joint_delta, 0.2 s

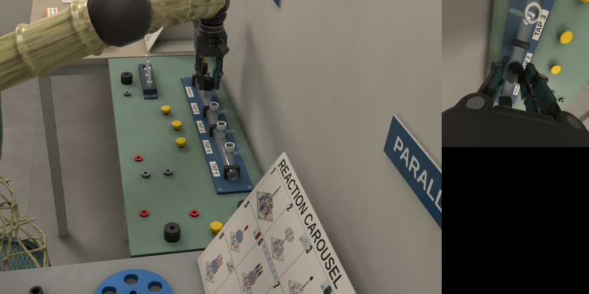R joints 119 8 64 89 -59 -72 152, 731 153 99, 0 0 -100, -99 -12 0, 31. Torso joints 472. Camera 616 -1268 881, 9 81 -58, 100 -7 7

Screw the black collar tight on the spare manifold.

R508495490500509504565510
